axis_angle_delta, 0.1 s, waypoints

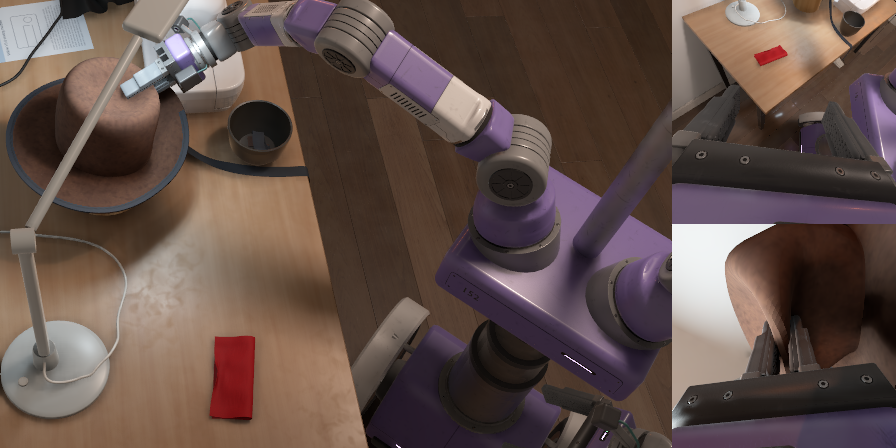R 224 -788 968, 82 -41 -40, -35 18 -92, 16. L 434 50 1160, -5 -80 -60, -100 6 1, 94. Camera 1076 -68 2318, -53 -18 -83, -54 82 16

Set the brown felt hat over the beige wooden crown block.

right position: 0.1 -0.1 -5.8; rotation: -0.55 -0.61 -0.57 0.3; gripper: 0.9
left position: 0.0 0.0 0.0
